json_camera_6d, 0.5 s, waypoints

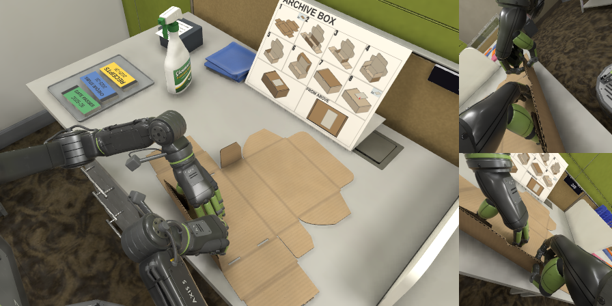R -45 202 792, 6 62 78, 83 -47 30, 0, tips 16 39 105, 19 60 105, 6 45 63, -10 42 56, -22 42 51. L -83 142 885, 0 65 76, -62 -60 51, 90, tips 15 7 125, 21 -97 126, 5 -100 124, -12 -100 121, -28 -100 105. Base. Camera 781, 1 -65 -76
{"right": {"position": [-0.045, 0.202, 0.792], "rotation": [-0.553, -0.632, 0.542, 0.831, -0.466, 0.304], "gripper": 0.000, "thumb": [0.016, 0.039, 0.105], "index": [0.019, 0.060, 0.105], "middle": [0.006, 0.045, 0.063], "ring": [-0.010, 0.042, 0.056], "little": [-0.022, 0.042, 0.051]}, "left": {"position": [-0.083, 0.142, 0.885], "rotation": [-0.785, 0.467, -0.406, -0.619, -0.597, 0.511], "gripper": 0.090, "thumb": [0.015, 0.007, 0.125], "index": [0.021, -0.097, 0.126], "middle": [0.005, -0.100, 0.124], "ring": [-0.012, -0.100, 0.121], "little": [-0.028, -0.100, 0.105]}, "base": [0.000, 0.000, 0.000]}

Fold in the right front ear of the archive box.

{"right": {"position": [-0.018, 0.184, 0.745], "rotation": [-0.555, -0.630, 0.543, 0.829, -0.467, 0.306], "gripper": 0.018, "thumb": [0.015, 0.021, 0.108], "index": [0.016, 0.076, 0.110], "middle": [0.006, 0.044, 0.067], "ring": [-0.010, 0.041, 0.059], "little": [-0.022, 0.040, 0.054]}, "left": {"position": [-0.069, 0.120, 0.878], "rotation": [-0.783, 0.466, -0.412, -0.621, -0.614, 0.487], "gripper": 0.091, "thumb": [0.015, 0.006, 0.125], "index": [0.021, -0.099, 0.126], "middle": [0.004, -0.099, 0.126], "ring": [-0.012, -0.100, 0.121], "little": [-0.028, -0.101, 0.103]}, "base": [0.000, 0.000, 0.000]}
